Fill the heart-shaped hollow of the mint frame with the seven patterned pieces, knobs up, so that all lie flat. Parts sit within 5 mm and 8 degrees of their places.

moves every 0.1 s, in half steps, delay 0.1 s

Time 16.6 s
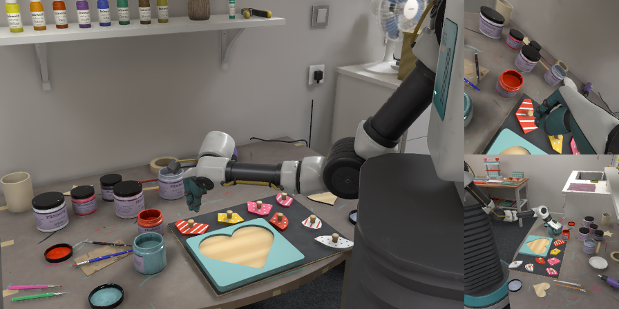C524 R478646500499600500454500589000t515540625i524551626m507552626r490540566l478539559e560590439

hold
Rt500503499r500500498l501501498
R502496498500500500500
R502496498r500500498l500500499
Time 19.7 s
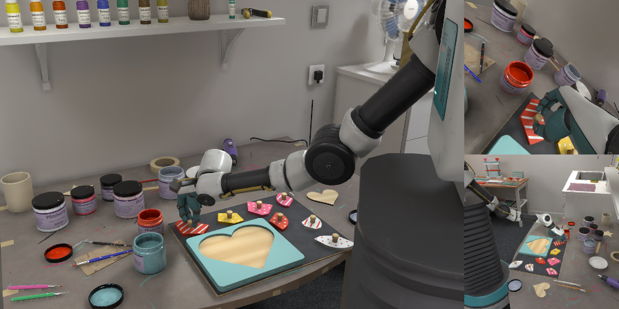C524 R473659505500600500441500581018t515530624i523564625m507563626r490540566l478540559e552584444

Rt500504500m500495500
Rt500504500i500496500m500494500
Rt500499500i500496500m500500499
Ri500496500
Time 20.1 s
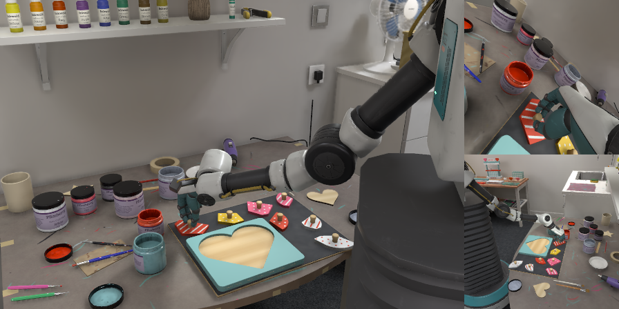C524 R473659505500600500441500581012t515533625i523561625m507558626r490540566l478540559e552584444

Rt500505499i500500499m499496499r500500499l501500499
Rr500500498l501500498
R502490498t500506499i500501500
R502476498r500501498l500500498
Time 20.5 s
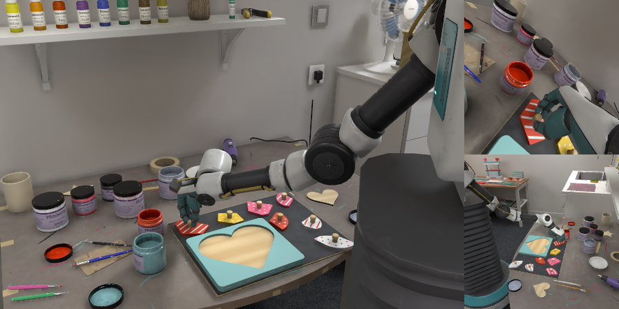C524 R473659505500600500441500581011t515533625i524560625m506557626r490540565l479540559e552584444

R500458498i500499500m500497498
R502442498i499498499
R505444495500504500500
R511458491500510500500
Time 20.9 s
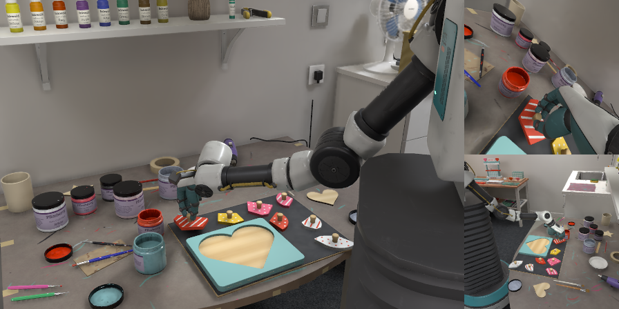C524 R473652505500600500441500581010t516534625i524561625m506557626r490541563l479540557e555586444

R520474483500520500500
R531486474500530500500
R538494469500538500500
R540496467500540500500
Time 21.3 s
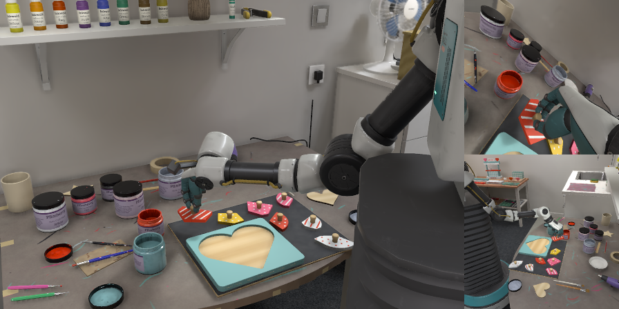C524 R477647502500600500452500588010t516534625i523561625m506557626r490541563l479540557e559589441

R538496467500540500500
R538496467500540498500
R540498467500540498500
R540496467500540500500
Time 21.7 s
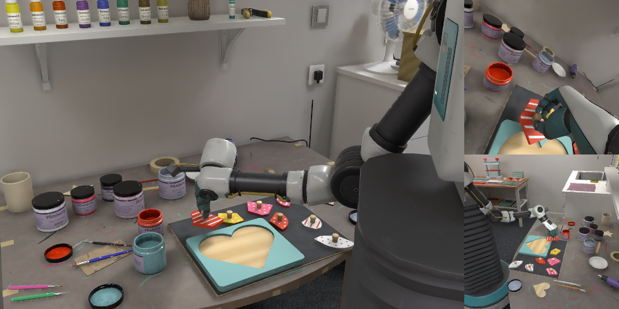C524 R485647496500600500479500598010t516534625i523561625m506557626r490541563l479540557e562592434

R540498467500540500500
R538498467500540500500
R538496469500540498500
R540496469500540498500
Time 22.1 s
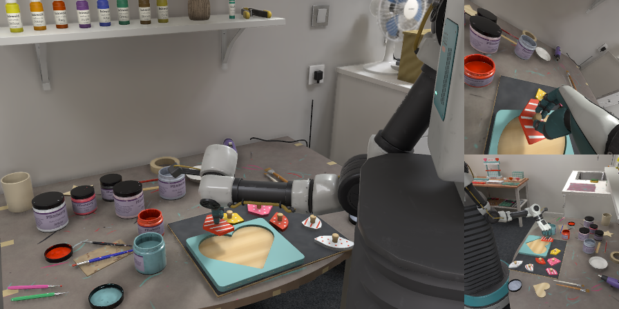C524 R493647489499600500508500600010t516534625i523561625m506557626r490541563l479540557e564594429

R540496469500540500500t499503499r500500499
R540498467500540500500
R538498467500540500500
R540498467500540498500
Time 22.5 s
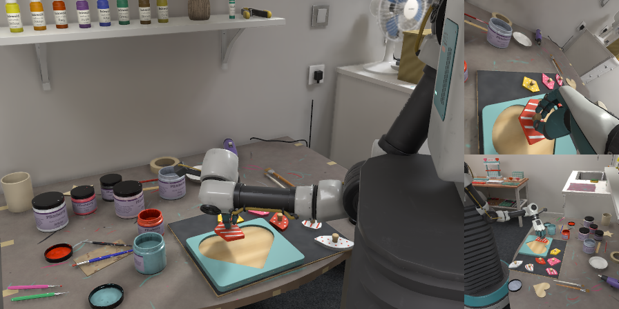C524 R501646483499600500536500593010t515533625i523561625m506557625r490541562l479540557e566594425

R538496467500540498500
R540496467500540500500
R538498467500540500500
R540502467498540500500
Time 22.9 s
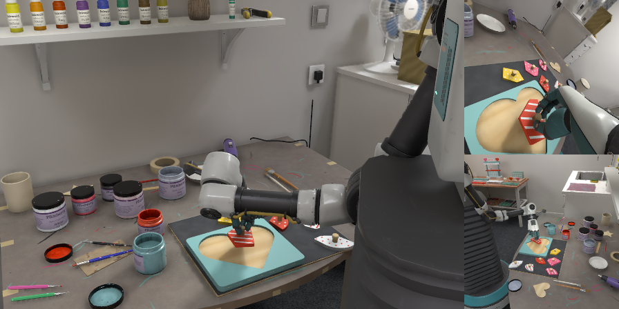C524 R509646476500600501561500579010t515533625i523560625m506557625r490541562l479540557e567595421

R535510471498534500500
R526520479500526498500
R514524486500516498500
R505522493
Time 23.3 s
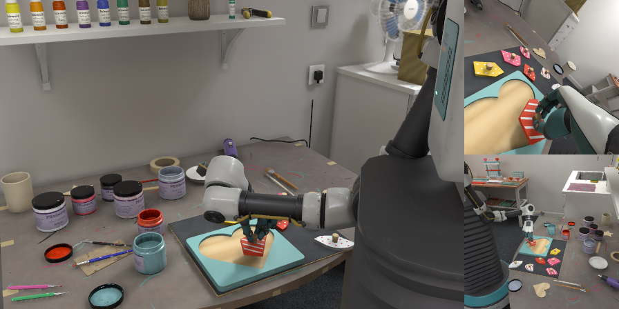C524 R516649471500600500578500562010t515533625i523560625m506557625r490541562l479540557e568596420

R502516498
R502508500
hold
hold
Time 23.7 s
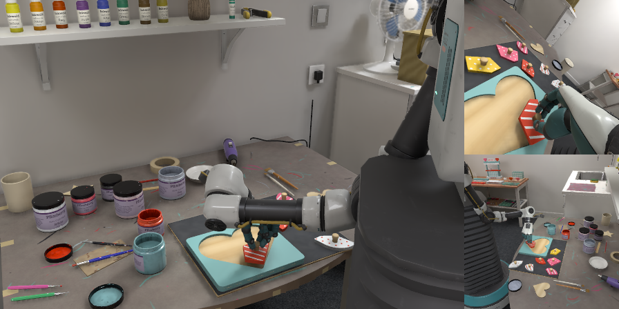C524 R517653470500600500580500560010t515533625i523560625m506557625r490541562l479540557e568595420

hold
hold
R500498498500508500500
R498500500500516500500
R498502500
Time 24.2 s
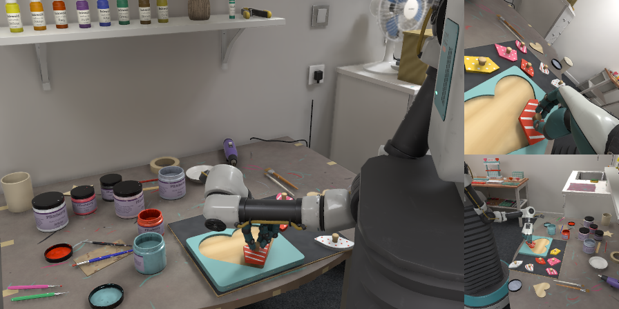C524 R517654470500600500582500557010t515533625i523560625m506557625r490541562l479540557e568595420

R500506498
R502506498
R500504498
R501504496
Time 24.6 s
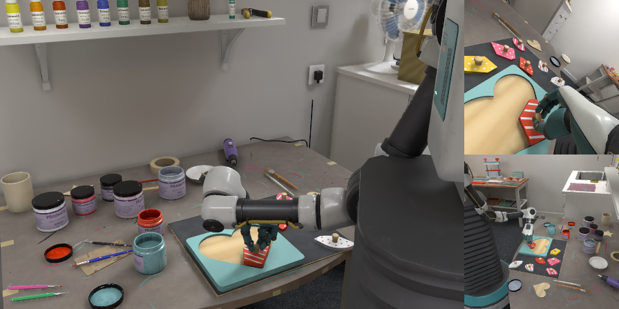C524 R517655470500600500584500554010t515533625i523560625m506557625r490541562l479540557e566595421

R501504494
R503504494
R501504494
hold
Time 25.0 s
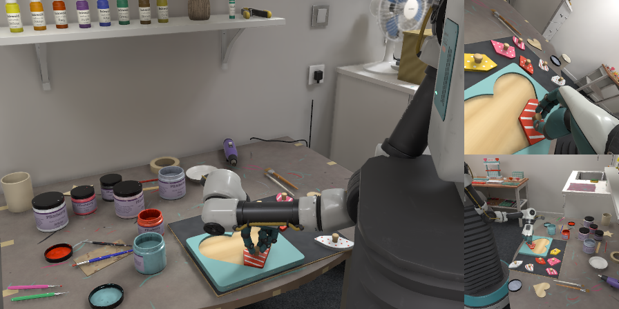C524 R517657470500600500584500554010t515533625i523560625m506557625r490541562l479540557e566595421

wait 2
Rt500502500i500499500m500499500
Rt500499500i500499500m500499500
Rt500498500i500502500m500502500
Rt500496500i500504500m500504500
Rt500493500i500508500m500511500r500500501l500500501
Rt500495500i500505500m500509500r500500502l500500502
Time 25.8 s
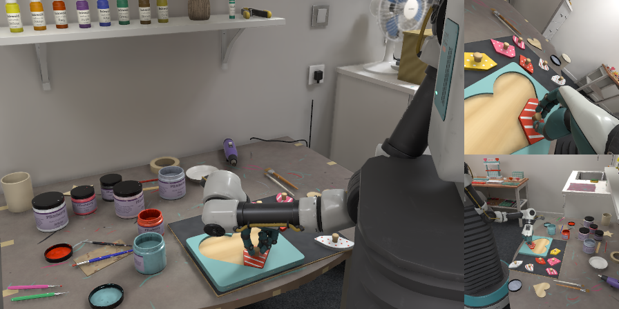C524 R517657469500600500584500554014t515531625i523563625m506558625r490541562l479540557e566595420

Ri500501500
Ri500499500m500501500r500500502
R502486500l500500501
R502470500t500501500
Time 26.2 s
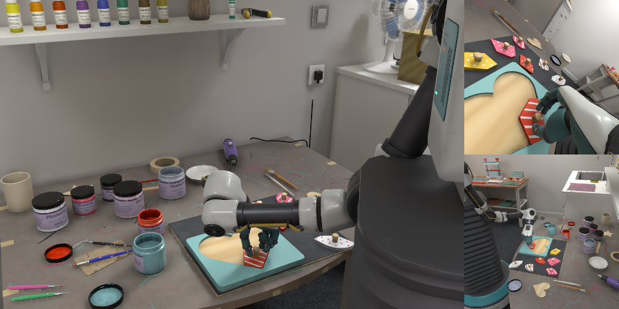C524 R517657469500600500584500554026t515526625i523567625m506567625r490541564l478540558e566595420

R502462502r500499501
R503468506500496500500
R510480515500492500500
R517490524500486500500
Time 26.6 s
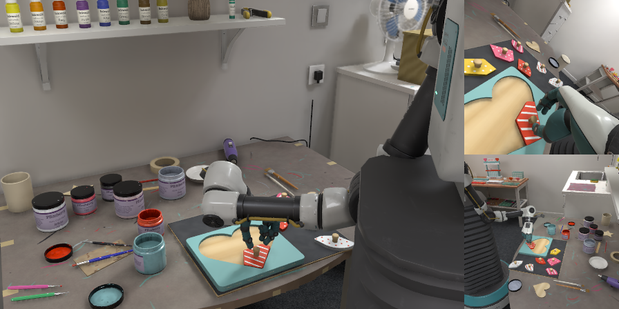C524 R517651470500600500583500555025t515527625i523567625m506567625r490540566l478539559e567595420

R524496529502484500500
R530496530502482500500
R540496527500482500500
R546496526500482500500
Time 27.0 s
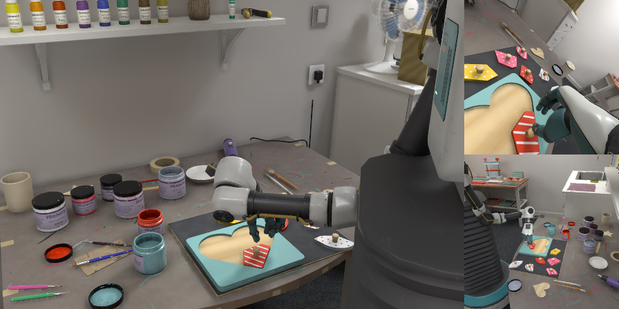C524 R522650476500600500577500564024t515527625i523567625m506567625r490540566l478539559e573597423

R551498524500482500500
R559498523500482500500
R565498520500482500500
R573496519502484500500
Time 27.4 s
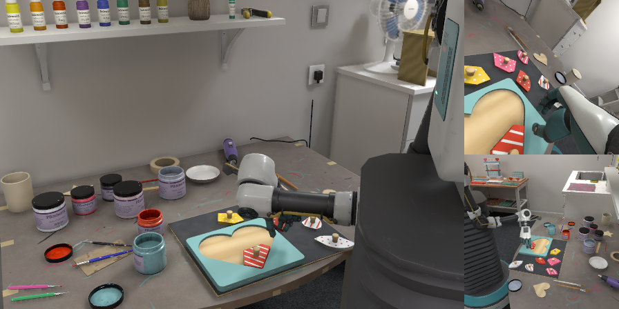C524 R532650481500600500568500573024t515527625i523567625m506567625r490540566l478539559e586599426

R579496518502484500500
R585498516500482500500
R593498515500482500500
R600500512500482500500
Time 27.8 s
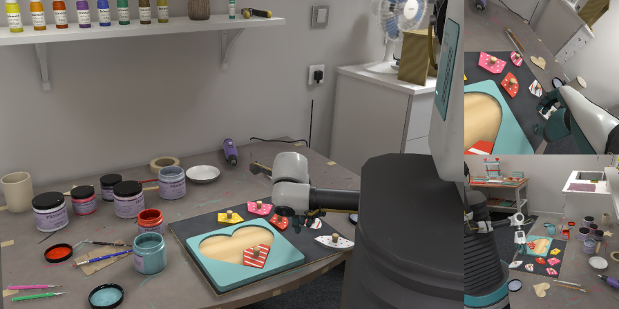C524 R548650485500600500558500581024t515527625i523567625m506567625r490540566l478539559e606598429

R592502509500486500500
R569506505500490500500
R541508503500494500500
R518510500
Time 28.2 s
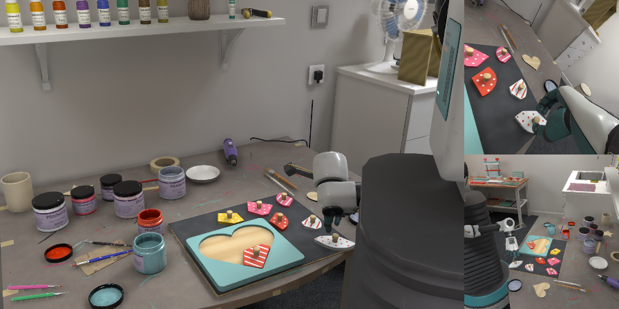C524 R567651488500600500550500587024t515527625i523567625m506567625r490540566l478539559e627590434

R502506500
R498504498
hold
hold
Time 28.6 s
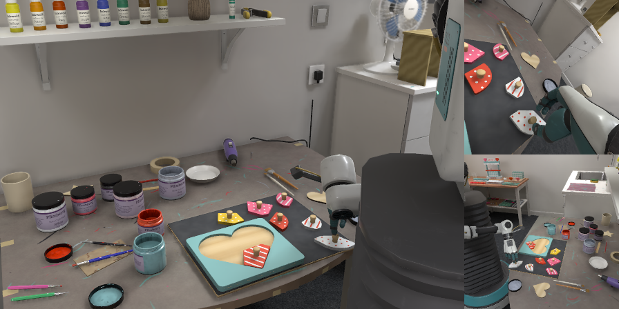C524 R569653488500600500549500587024t515527625i523567625m506567625r490540566l478539559e630589434

hold
hold
R498498500
R496500501
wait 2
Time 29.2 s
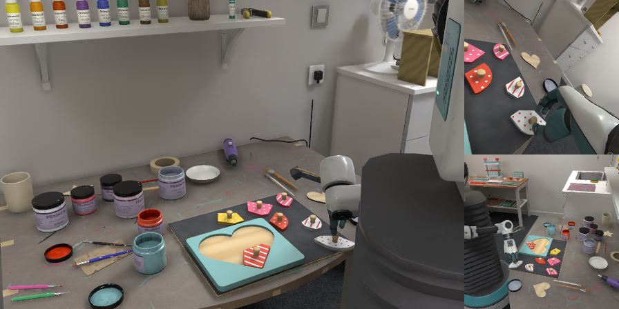C524 R569654488500600500549500587024t515527625i523567625m506567625r490540566l478539559e629589434

hold
R498510498
R496522499
R498526498
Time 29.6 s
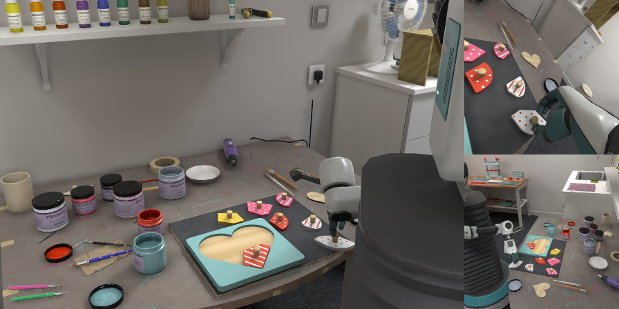C524 R569655488500600500549500587024t515527625i523567625m506567625r490540566l478539559e629590434

R498520498
R500512498
hold
hold
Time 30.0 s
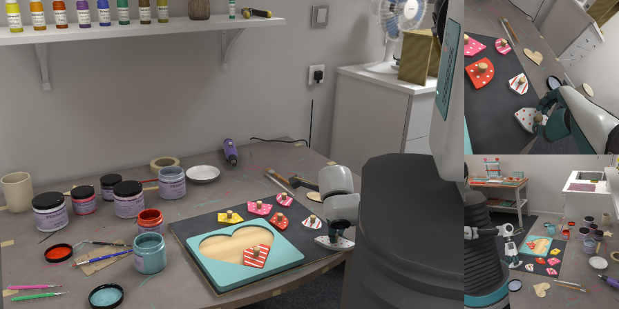C524 R569659488500600500549500587024t515527625i523567625m506567625r490540566l478539559e627591433

R498498498
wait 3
Rt500506500i500496500m500495500
hold
Rt500506500i500496500m500495500
Rt500506500i500496500m500495500
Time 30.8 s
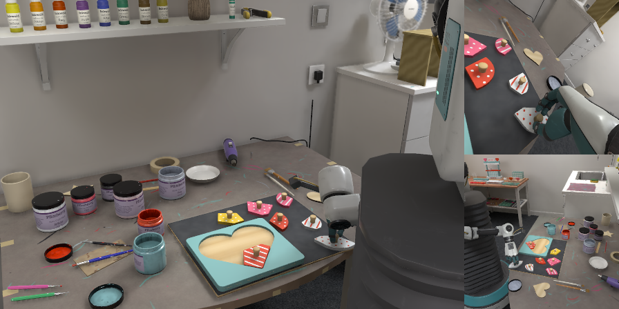C524 R568659488500600500549500587017t515531625i523564625m506563625r490540566l478539559e627591432

Rt500506499i500496500m500495499
Rt500501499i500495500m500500499
Ri500495500m500500499
Rt500504499i500500499m500498499
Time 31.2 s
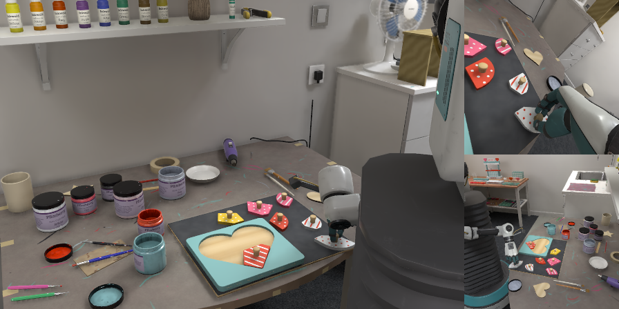C524 R568659488500600500549500587012t515534625i524559625m506561626r490540566l478539559e627591432

Rt500507499i500501500m500496500r500500499l501500499
Rt501507499i500501500r500501498
R500490498t500505499m500497499l500500498
R500476500i499498499r500501498
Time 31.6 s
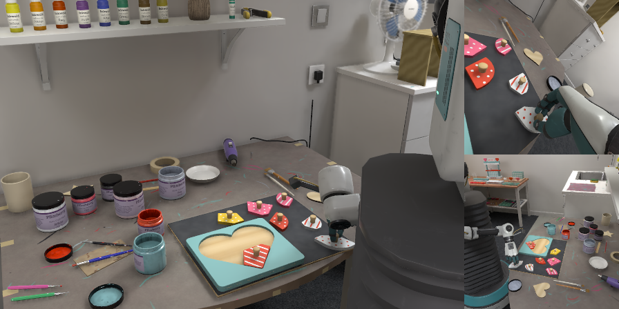C524 R568659488500600500549500587011t515534625i524560626m506561626r490540565l479540558e627591432

R498460500
R498446498
R496446499500496500500
R492458499500490500500
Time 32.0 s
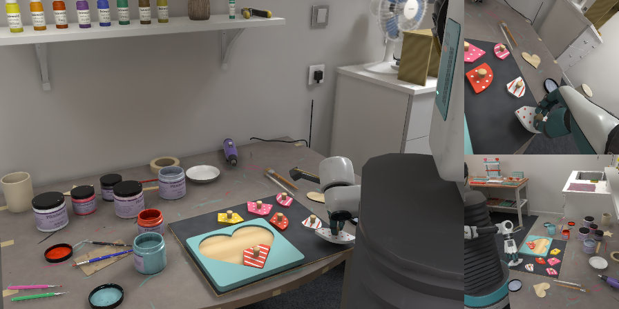C524 R568652488500600500549500587011t515534625i523559625m506561626r490541563l478540557e629589434

R484476500500480498500
R474488501502470498500
R468494502502462500500
R468496502500460500500
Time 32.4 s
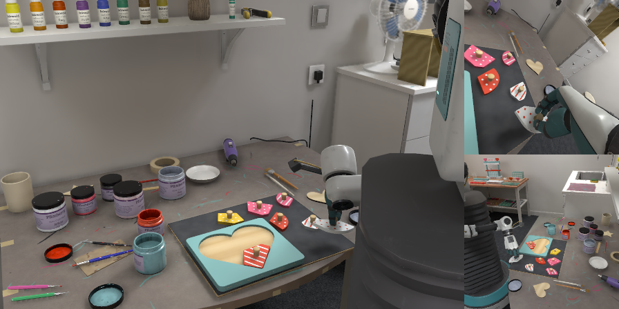C524 R566647488500600500537500593011t515534625i523559625m506561626r490541563l478539557e631588436

R468496502500460500500
R468498502500460500500
R468498500500460502500
R468498500500460502500
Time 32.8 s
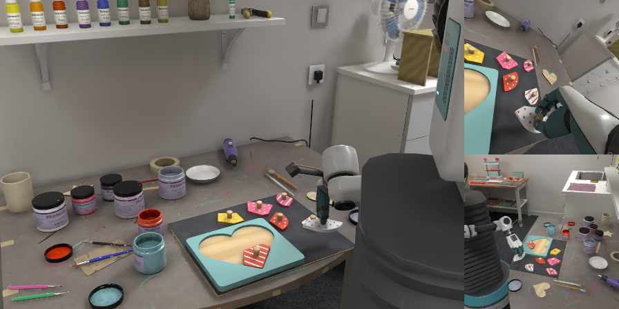C524 R559647489500600500509500600011t515534625i523559625m506561626r490541563l478539557e632587436

R470496500500462500500
R468496502500460500500
R468498502500460500500
R468498502500460500500
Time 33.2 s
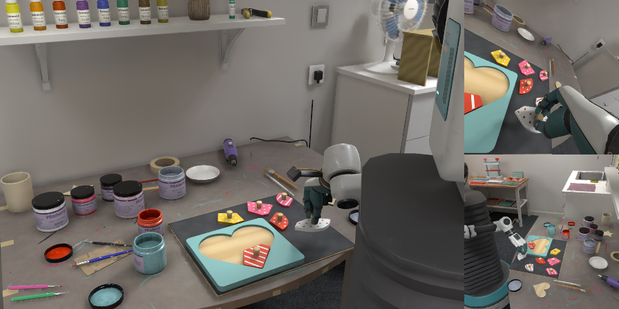C524 R553647489500600500481500598011t515534625i523559625m506561626r490541563l478539557e634586439

R468498502500460500500
R468496502500462500500
R468496502500462502500i500499500r500500499
R468496500500460502500
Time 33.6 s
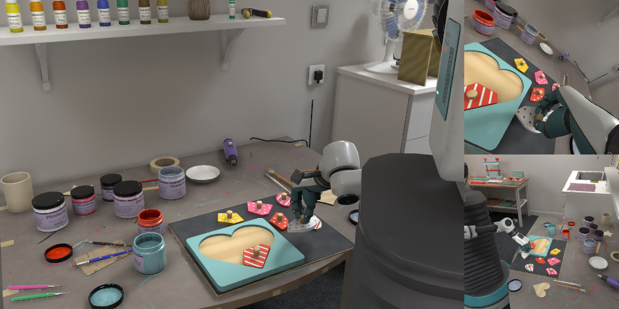C524 R547647490500600500454500589011t515534625i523559625m506561626r490541563l478539557e634584444

R470498500500460500500
R468498502500460500500
R468498502500462500500
R468496502500460500500
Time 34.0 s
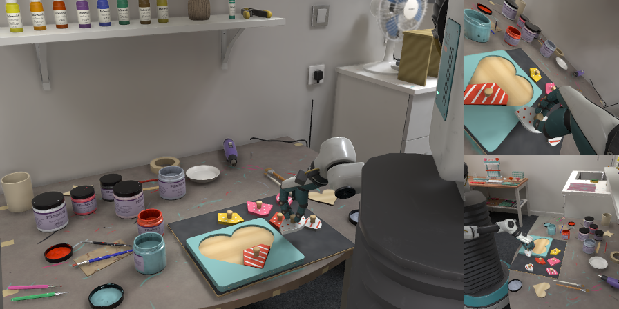C524 R541647490500600500431500572011t515534625i524559625m506561626r490541562l478539557e633582449

R468496502500460500500
R468496502500460500500
R468498500500462500500
R468496502500462500500
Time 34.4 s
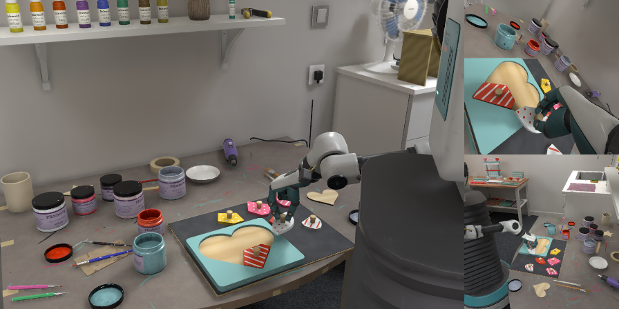C524 R534647491500600500413500550011t515534625i524559625m506561626r490541562l478539557e630581455

R468496502500460500500
R470496502500460500500
R470500500500460500500
R470502502500460502500
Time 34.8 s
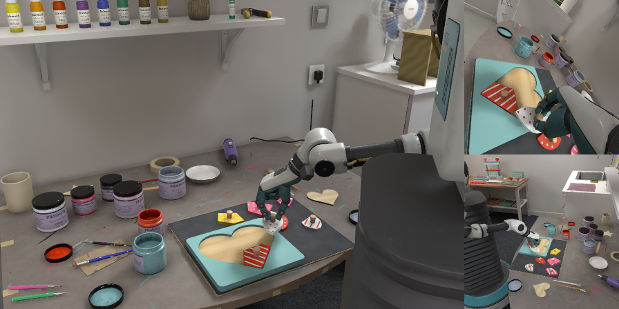C524 R528647492500600500403500524011t515534625i524559625m506561626r490541562l478539557e625580461

R472508502500466502500
R478518501500474500500
R488524498500484500500
R496524497
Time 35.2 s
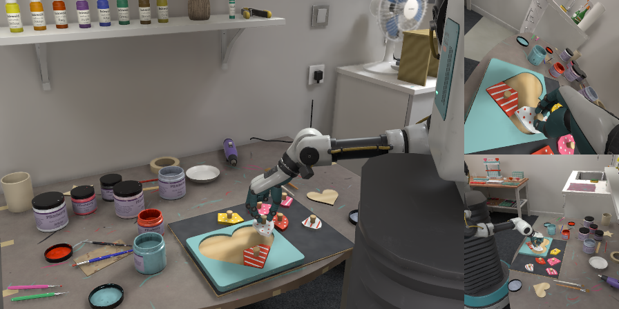C524 R522649492500600500400500500011t515534625i524559625m506561626r490541562l478539557e618581464

R500516498
R500508500
hold
hold
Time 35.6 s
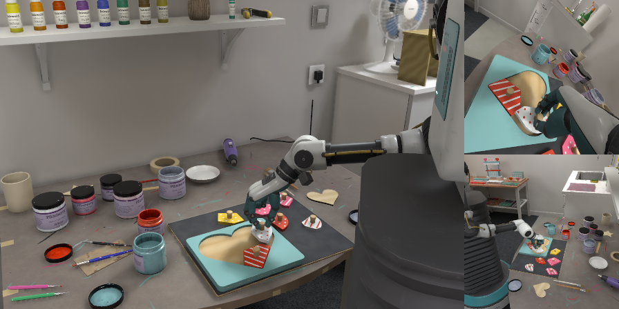C524 R522653492499600500400499497011t515534625i524559625m506561626r490541562l478539557e616583462

hold
hold
R500498498
hold
R500498498
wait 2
R502498500500494500500
R504498499500488500500
R504498501500488500500
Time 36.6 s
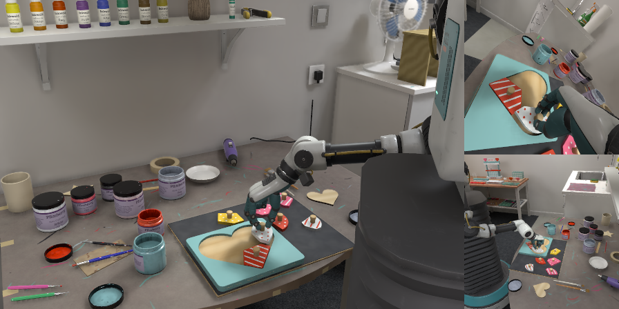C524 R522654492499600500400499494011t515534625i524559625m506561626r490541562l478539557e616583462

R502500500500492498500
R500502500
R500504498
R500504498
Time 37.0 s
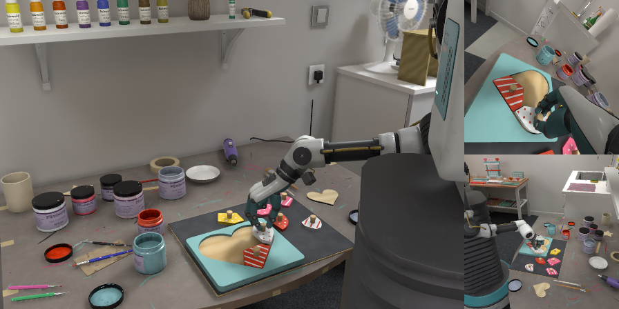C524 R523654493500600500401500489011t515534625i524559625m506561626r490541562l478539557e615583464

hold
R499498496
R499498494
hold
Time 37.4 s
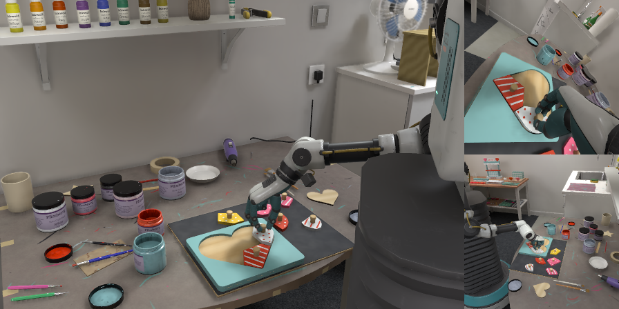C524 R523655492500600500401500489011t515534625i524559625m506561626r490541562l478539557e615583463

R500500498
R500504498
R500508498
R502508500500502500500
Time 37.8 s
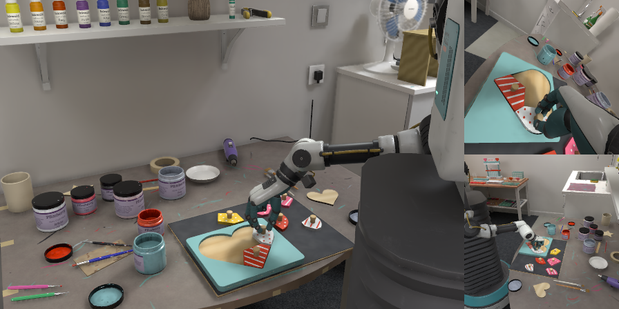C524 R523656492500600500401500489011t515534625i524559625m506561626r490541562l478539557e614583463

R504504499
hold
R502500500
hold
hold
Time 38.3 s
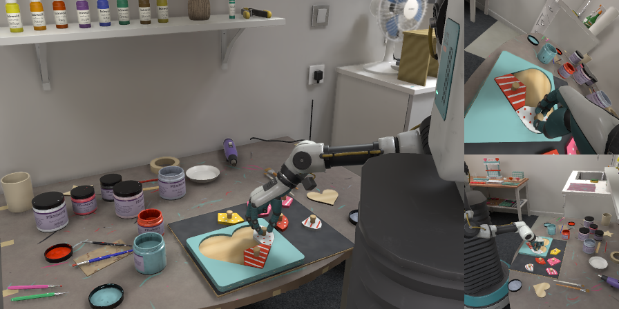C524 R523657492500600500400500490011t515535625i524559625m506561626r490541562l478539557e614584462

Rt499503499
Rt500501500i500499500m500499500
R500500498t500499500i500501500m500501500
Rt500497500i500504500m500504500
Rt500495500i500506500m500505500
Rt500492500i500507500m500507500r500500502l500500501
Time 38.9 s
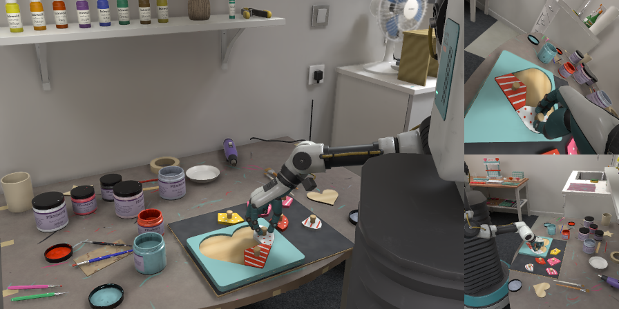C524 R523658492500600500400500490016t515532625i524562625m506564626r490541562l478539557e614584462

Rt500495500i500504500m500503500l500500502
Rt500498499m500500499
Rr500500502
Rl501500501
R500494498r500499501
R500478498
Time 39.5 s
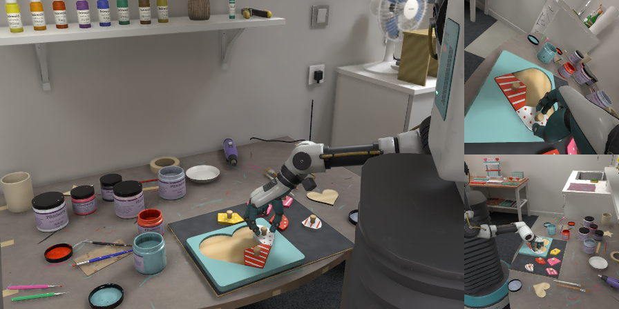C524 R523658492500600500400500490025t515527624i524567625m506567625r490541565l478539559e614584462

R498462500
R489462509
R480474521500502500500
R463484539
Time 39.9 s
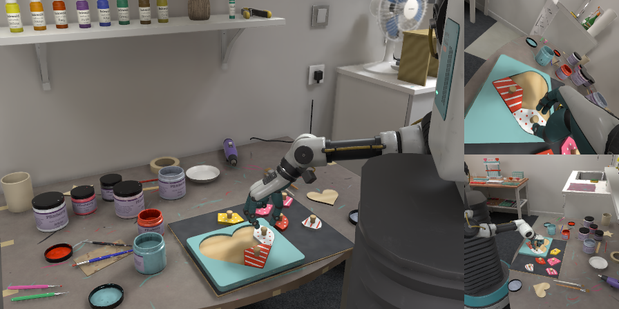C524 R522652493500600500400500490025t515527624i524567625m506567625r491540566l479539559e616582465

R446492555
R439496560500502500500
R439498562
R441498562502504500500
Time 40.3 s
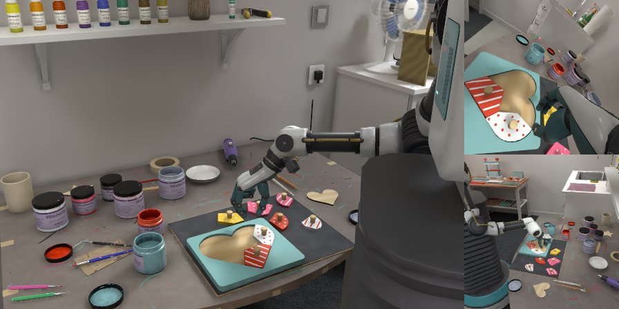C524 R513651503500600499400500492025t515527624i524567625m506567625r491540566l479539559e603583467

R443498558
R455502544
R470506530
R486508514
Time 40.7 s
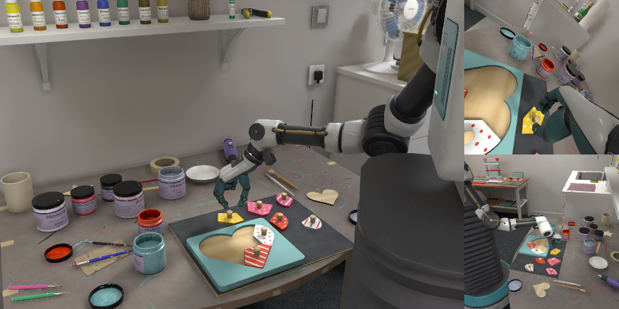C524 R502651515500600500400500493025t515527624i524567625m506567625r491540566l479539559e584582469

R497506504
hold
R502500498
hold
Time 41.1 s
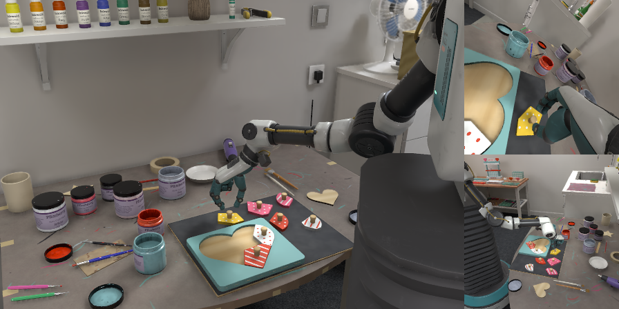C524 R500654517500600500400500493025t515527624i524567625m506567625r491540566l479539559e579581469

hold
hold
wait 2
R504494498
hold
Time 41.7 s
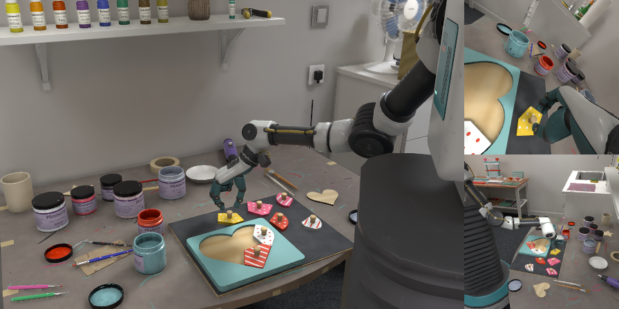C524 R500654517500600500400500493025t515527624i524567625m506567625r491540566l479539559e579581469

R502494498
hold
hold
R501508496
R501520496
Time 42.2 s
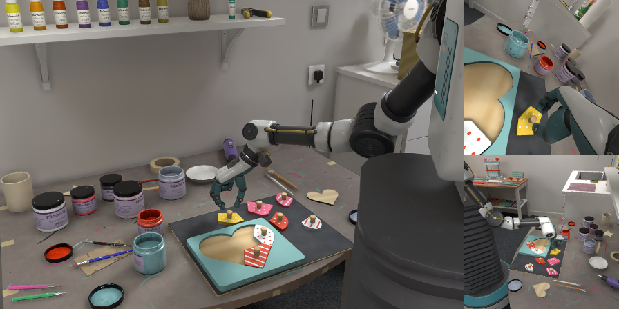C524 R500654517500600500400500493025t515527624i524567625m506567625r491540566l479539559e579581469

R501524496
R500516498
R502508498
R502502498
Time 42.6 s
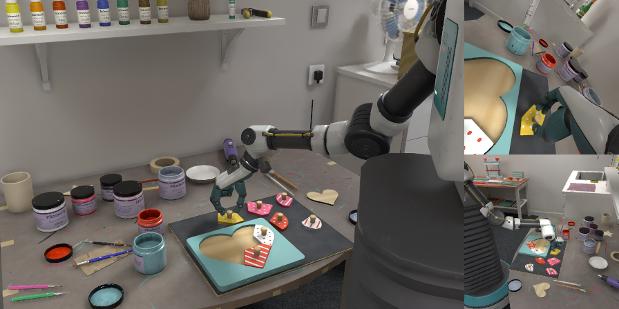C524 R500658517500600500400500493025t515527624i524567625m506567625r491540566l479539559e576581468

hold
hold
hold
Rt500504500i500495500m500496500
hold
